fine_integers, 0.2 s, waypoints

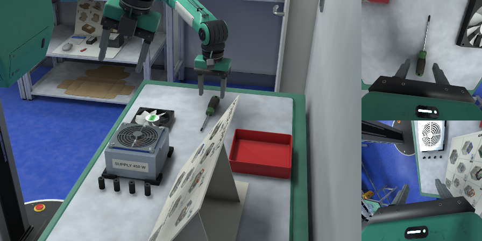R 529 -280 395, -29 -3 -96, 95 10 -29, 72. L 658 190 91, 0 0 -100, -100 10 0, 61. Base. Camera 859 -1146 795, -19 84 -52, 98 22 0
52925,-27973,39465,-19549,-21774,3272,7200,65785,19015,9076,-21066,23260,-17,6105,0,0,0

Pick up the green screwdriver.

53585,-26482,39430,-21948,-18163,3192,6600,65806,19012,9128,-21067,23259,-12,6105,1,9,0
